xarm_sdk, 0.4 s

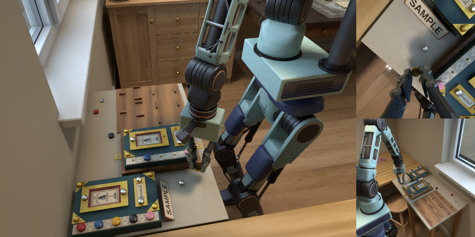R 353 259 53, 1 0 -100, 85 -52 1, 18. Base. Camera 509 729 632, -16 -75 -65, -98 21 0
arm.set_servo_cartesian([353.3, 259.3, 52.9, 179.6, -0.2, 58.4])
arm.set_gripper_position(113)
base.move(0.0, 0.0, 0.0)

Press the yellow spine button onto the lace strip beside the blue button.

arm.set_servo_cartesian([407.8, 227.2, 90.0, 179.9, -0.2, 41.5])
arm.set_gripper_position(3)
